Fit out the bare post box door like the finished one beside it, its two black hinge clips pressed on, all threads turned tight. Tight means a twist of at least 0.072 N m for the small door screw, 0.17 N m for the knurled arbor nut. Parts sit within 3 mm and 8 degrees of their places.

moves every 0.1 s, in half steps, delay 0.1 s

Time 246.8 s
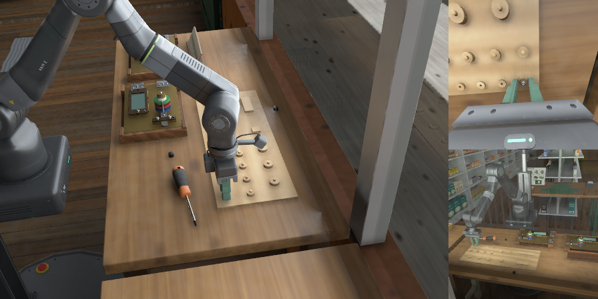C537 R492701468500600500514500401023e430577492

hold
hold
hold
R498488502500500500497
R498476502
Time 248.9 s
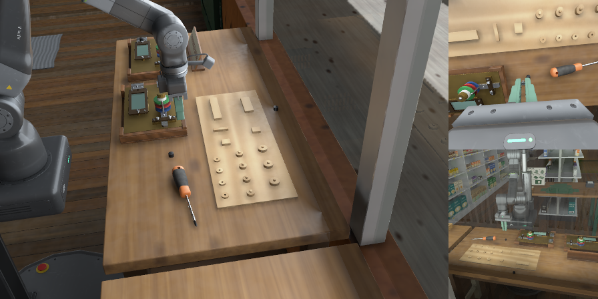C537 R462675520500600499514499401008e394554516

R443500593
R445498593
R445498593
R445498593
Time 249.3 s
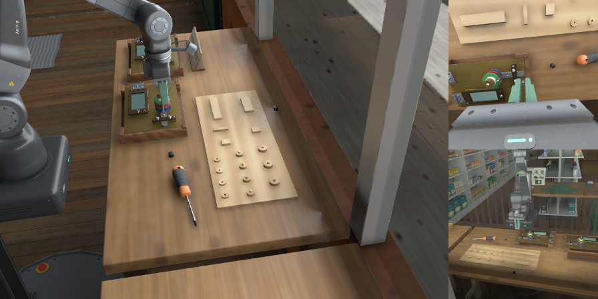C537 R450676540500600499514499401008e387552522

R445500593
R446500591
R448502591
R447504593
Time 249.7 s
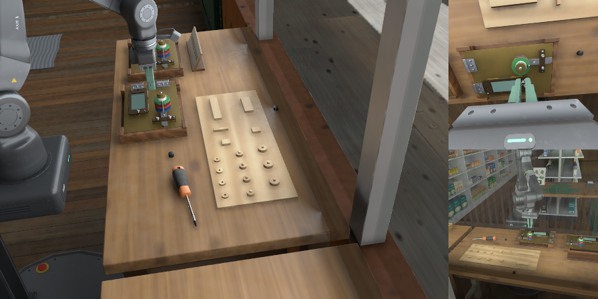C537 R439676560501600499514499401008e381552529

R448514591
R451524586
R459540573
R467552556
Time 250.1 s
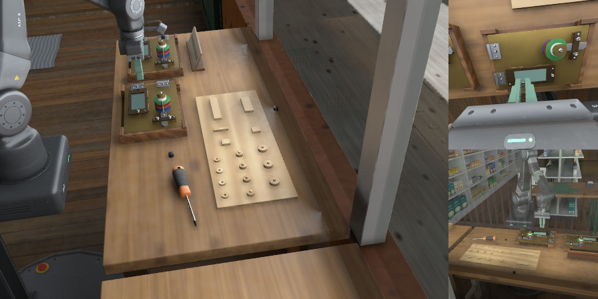C537 R427679580500600499514499401008e378554538

R481556533
R492548515
R498528502
hold
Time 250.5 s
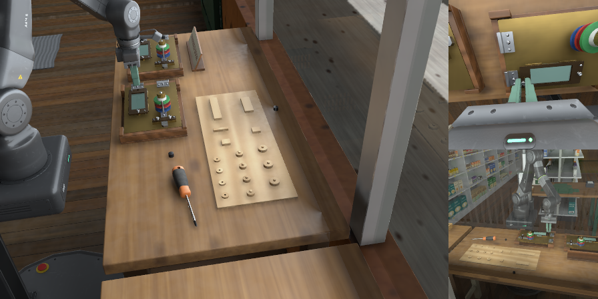C537 R423690589500600499514499401008e381559549

hold
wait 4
R501500496
hold
hold
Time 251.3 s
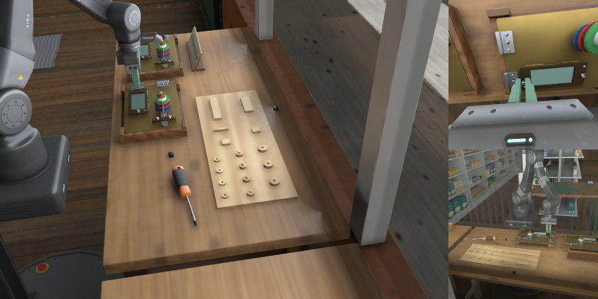C537 R423691588500600500514500401008e381560549

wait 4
R501500496
R501502496
R501506496
R500508498
R500510498
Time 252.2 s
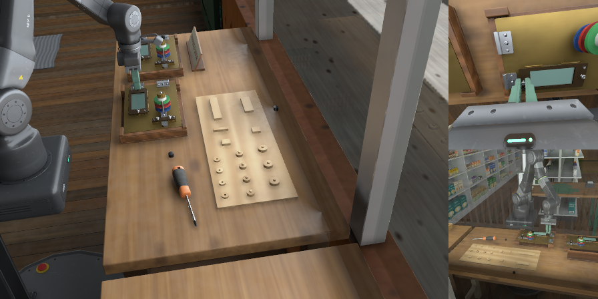C537 R423692588500600500514500401008e382560550

R498508498
R498506498
hold
R498498498
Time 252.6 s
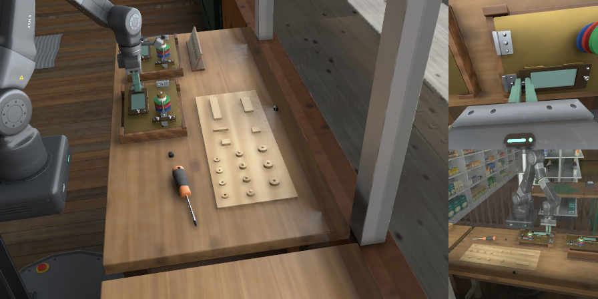C537 R423694588500600500514500401008e382561551

hold
hold
hold
hold
hold
R500498498500500500505
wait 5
R498490498
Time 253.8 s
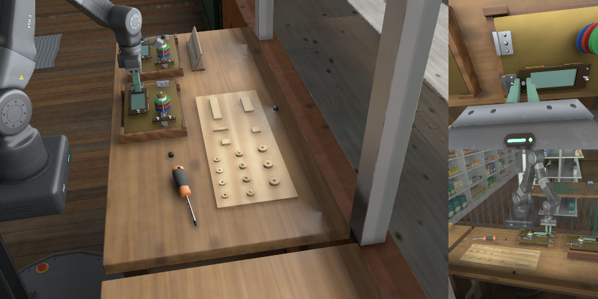C537 R423694588500600500514500401013e382561551

R498480498
R501470494
R504460488500498500522
R514446464500496500500
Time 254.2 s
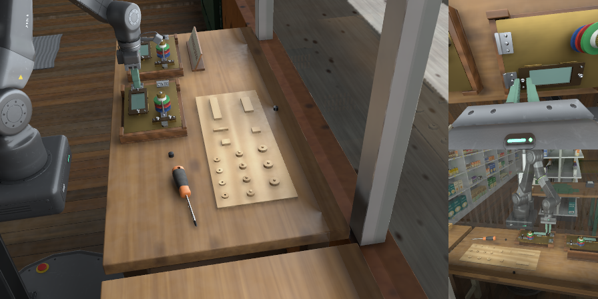C537 R423689587500600500514500401013e381559549

R525440439500492500500
R535450418500480500500
R538468409500466500500
R541484405500464500500
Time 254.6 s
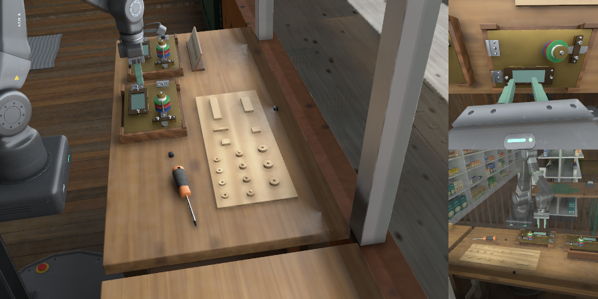C537 R429678574500600500525500403035e379553536

R541492401500466500500
R543496401500468498500
R543498401498470498500
R541500401498470500500
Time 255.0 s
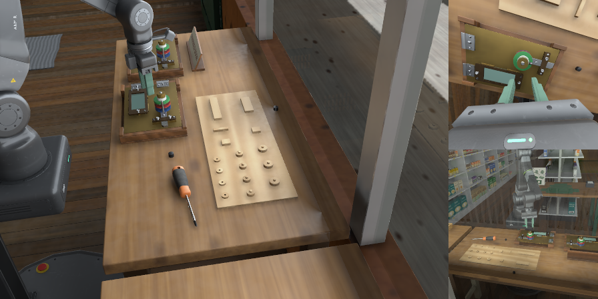C537 R438677553500600501549501413035e380551526

R541502401498470500500
R541506401498468500500
R543512403498466500500
R540524407498466498500
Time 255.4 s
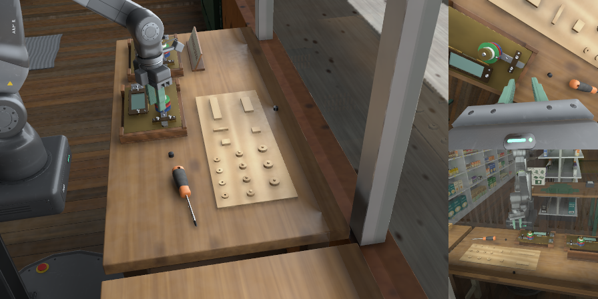C537 R447678532500600501568501426035e385551519

R537536415498468498500
R531550432498480500500
R524560449500492500500
R513560470
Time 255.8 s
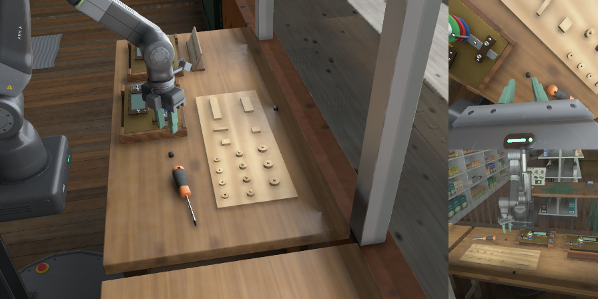C537 R455686516500600500580501440035e396554516

R504550486
R499528496
hold
hold
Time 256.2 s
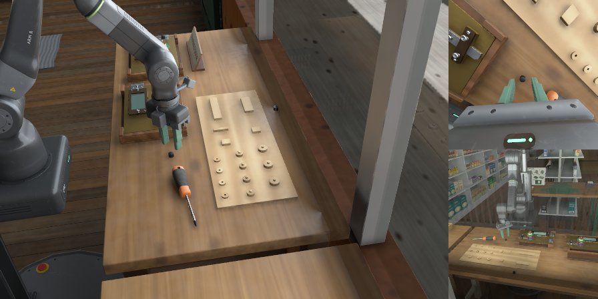C537 R456695513500600501580501440035e406559516

hold
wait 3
R498500502
hold
hold
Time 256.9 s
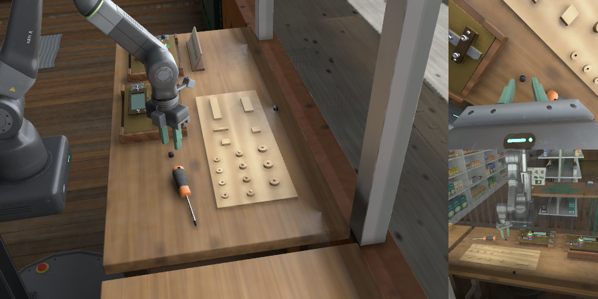C537 R456695513500600501580500440035e405559516

R498498500
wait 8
R494514497498500500494
R489528492
R491532495
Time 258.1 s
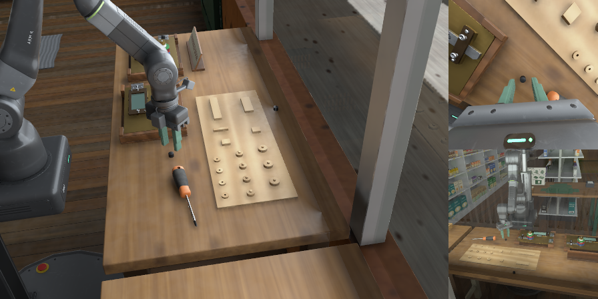C537 R456697513500600500580500441035e406559516

R494526497
R498516500
R498508500
hold
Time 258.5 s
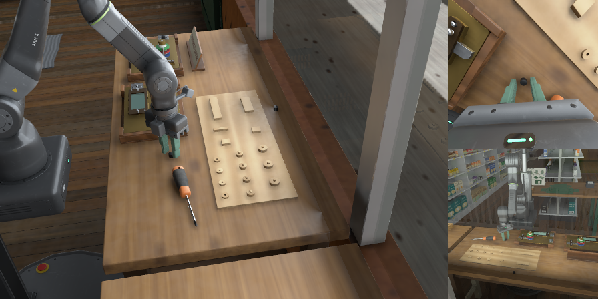C537 R455702512500600500580500440029e411562517

R498500500
R498500500500500500478
hold
hold
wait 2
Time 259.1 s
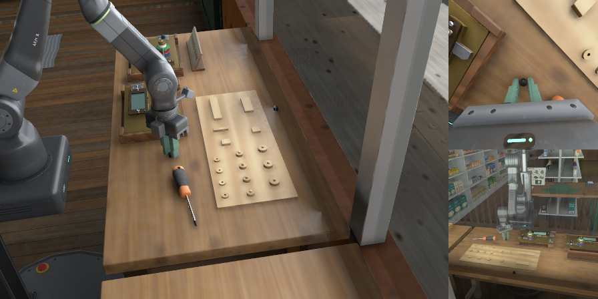C537 R455703512500600500580500440014e411563518

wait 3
R498488500
R498478500
R498468500
R495460503
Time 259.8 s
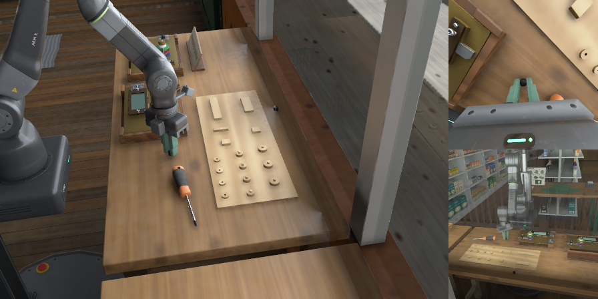C537 R455700512500600500580500440014e409561517

R491438517
R485420534
R475422555500490500500
R469438572500478500500
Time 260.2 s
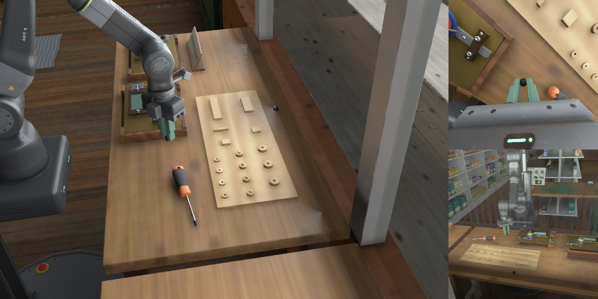C537 R453688516500600500580500440014e398555516

R465460586500472500500
R462476591502470500500
R460486593502470502500
R459494595502470502500
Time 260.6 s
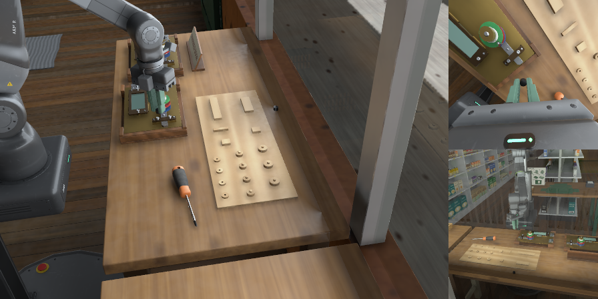C537 R446678533501600499590499457014e385551519

R459498595502472500500
R459500595500474500500
R461500595500474500500
R461502595502474500500
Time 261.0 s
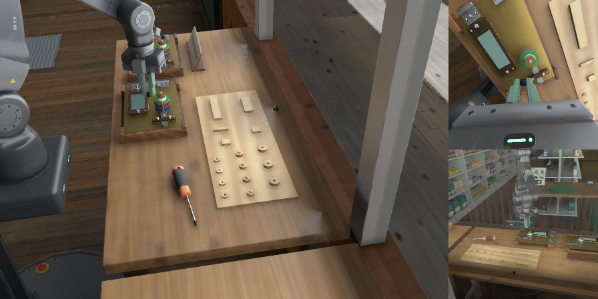C537 R438677554500600499597499476014e381551526

R461504595502472500500
R461506595502470500500
R462512593502466500500
R462520589502466502500
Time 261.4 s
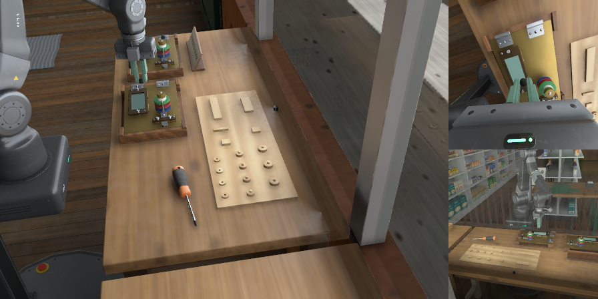C537 R429678575501600499600499497014e378553535

R468534578500476502500
R474544563
R484548538502498500500
R492544515
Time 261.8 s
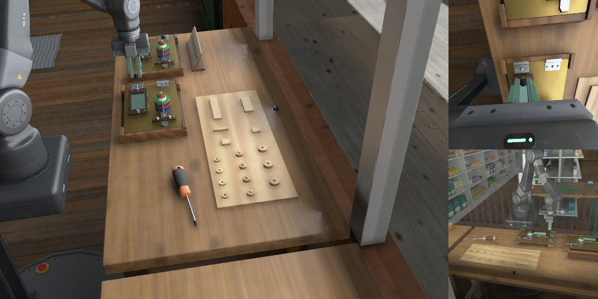C537 R422685592500600499599500515014e379558548

R498526502
hold
hold
hold
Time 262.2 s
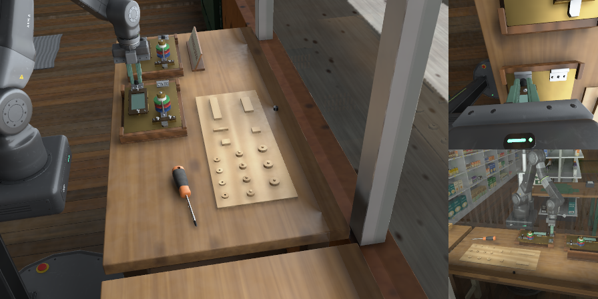C537 R421691595500600500599500515014e380561552

hold
hold
hold
R501498496
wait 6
R498500498
R498504498
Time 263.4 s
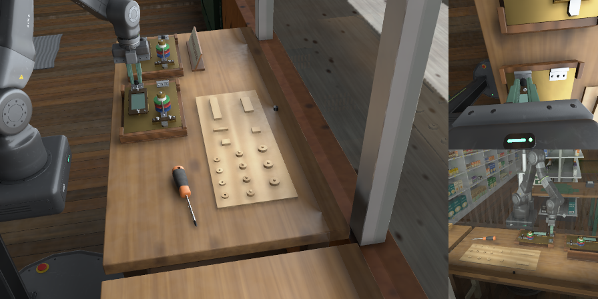C537 R421691594500600500599500515014e381561552

R498508498
R498510498
R500510498
R500510498
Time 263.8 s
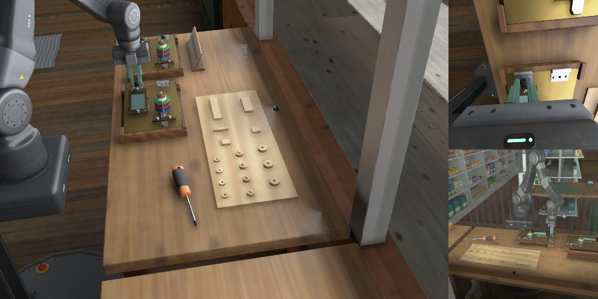C537 R421693594500600499599500515014e381561553

R500508498
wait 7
R498504498
R498510498
R498514498
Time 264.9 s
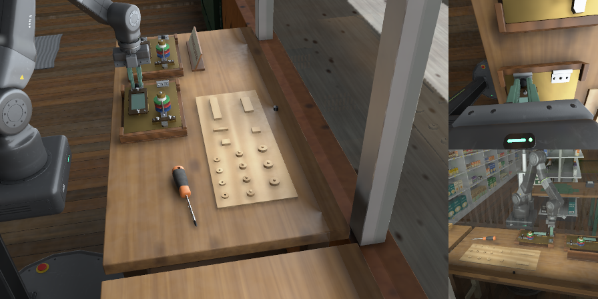C537 R421694594500600500599500515014e382562554

R498518498500500500500
R498518498
hold
hold
R498508498
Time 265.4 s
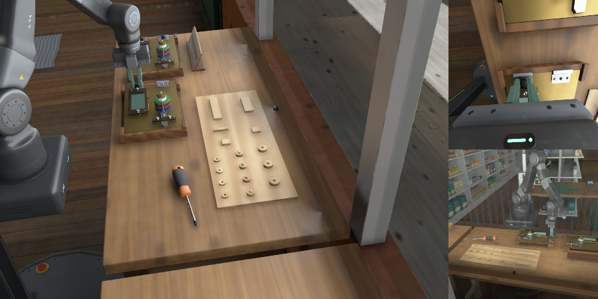C537 R421694594501600500599499515014e382562555

R498498498
R498496498
hold
hold
R498496498500500500510
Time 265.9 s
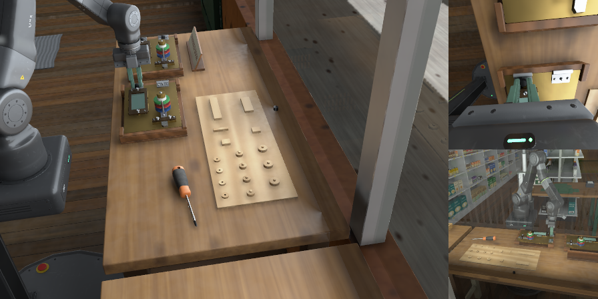C537 R421694594500600500599500515014e381562554

R498496498500500500508
hold
hold
hold
hold
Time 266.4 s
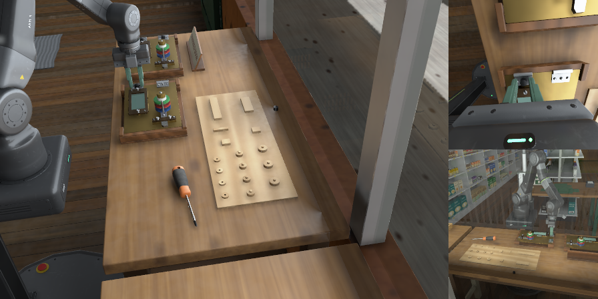C537 R421694594500600500599500515022e381562554

hold
hold
R500490498
R503480496
R513474494
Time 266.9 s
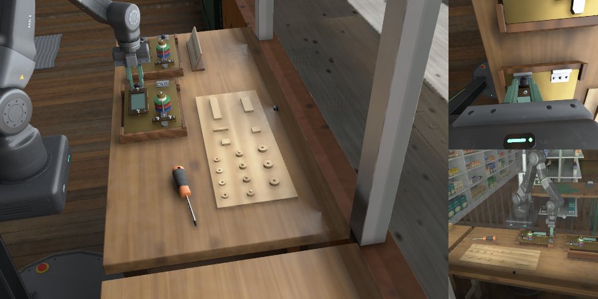C537 R421693594500600500599500515022e381562554

R532476491500500500513
R566478482
R593482476
R606488470
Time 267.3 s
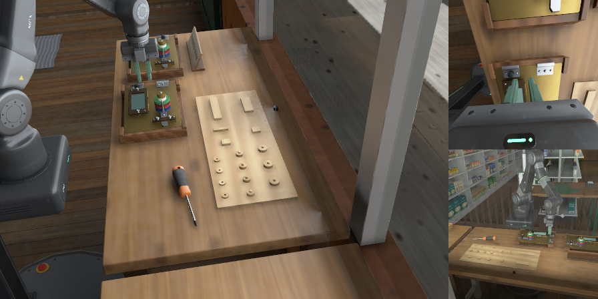C537 R432688592500600499599500515022e384561550

R608494470
R607496472
R607498472
R608498470
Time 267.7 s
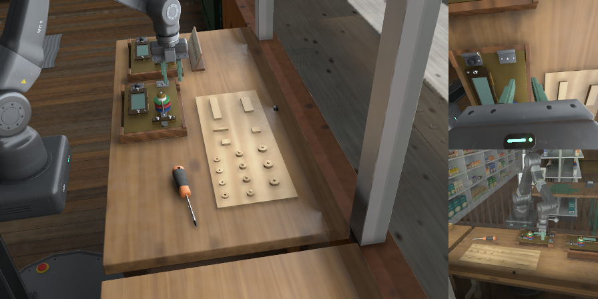C537 R455687586500600499599500515035e396565549

R608498470
R605498472
R605498472
R606498470
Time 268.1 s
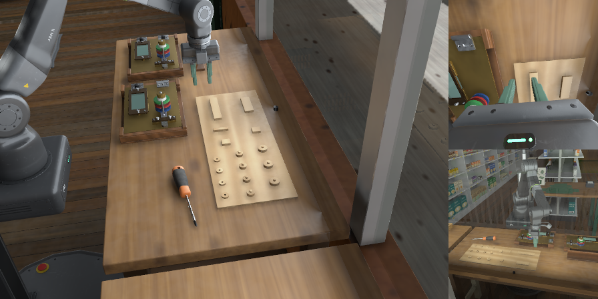C537 R479687580500600499599500515035e410572548

R608498470
R607500472
R605502472502500498500
R606504470
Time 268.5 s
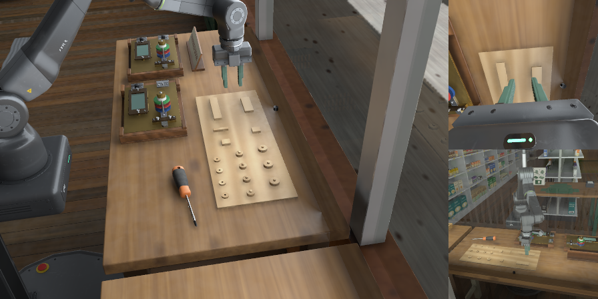C537 R503687574500600499599500515035e424583546

R603506471
R597514474
R586522477
R564530481
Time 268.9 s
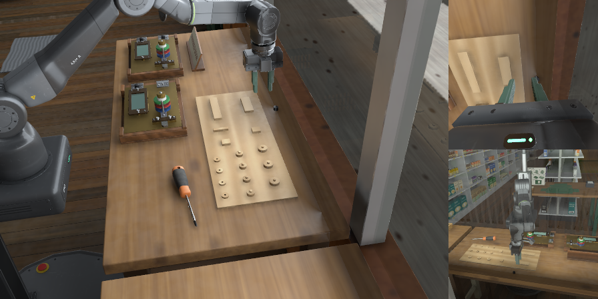C537 R525689568500600500599500515035e438600545

R538532488
R517518494
hold
hold
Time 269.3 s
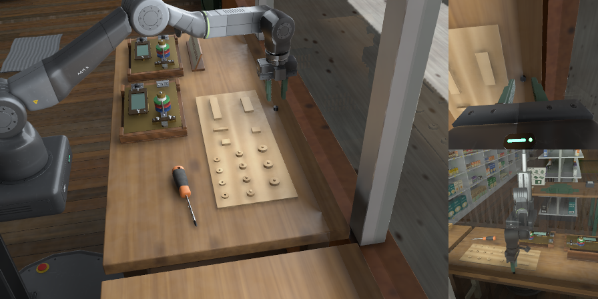C537 R533695566500600500599500515035e445612544

hold
R498500498
hold
hold
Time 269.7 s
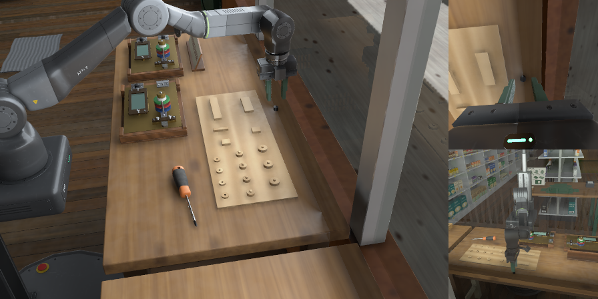C537 R532695566500600500599500515035e445612544

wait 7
R499512494500502500494
R498528490
R498532490
R499526494
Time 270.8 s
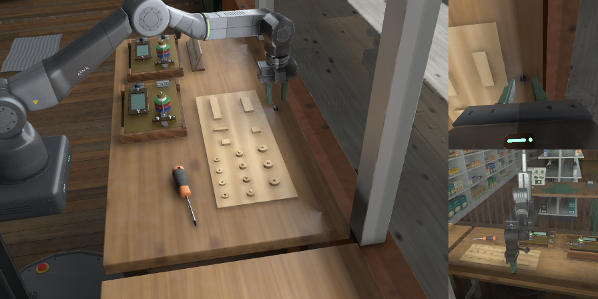C537 R532698565500600500599500514035e446613544

R498516498
R498508500
hold
hold
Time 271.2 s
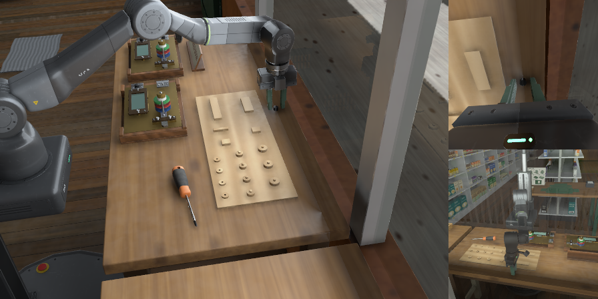C537 R532702565500600500599500514029e446615544

R498498498500500500478
hold
hold
hold
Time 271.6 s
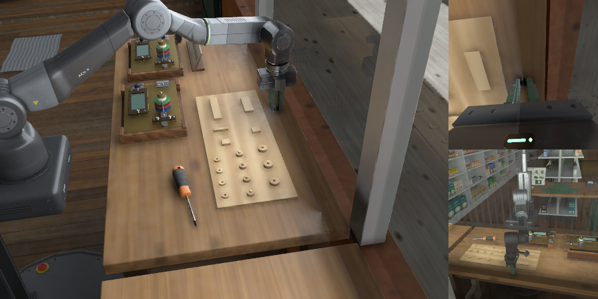C537 R532702565500600500599500514014e446615544

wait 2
R498488498
R498478500
R494466501
R483460504
R455452513
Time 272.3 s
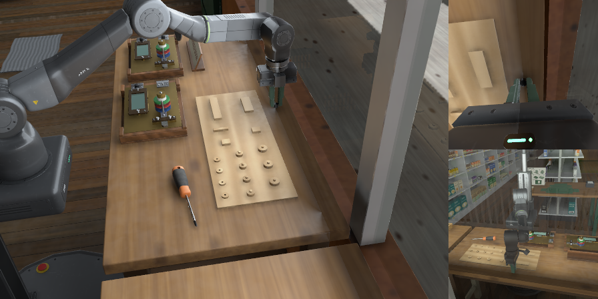C537 R532699565500600500599500514014e445613544

R425450525
R406458532
R400474533
R400484533
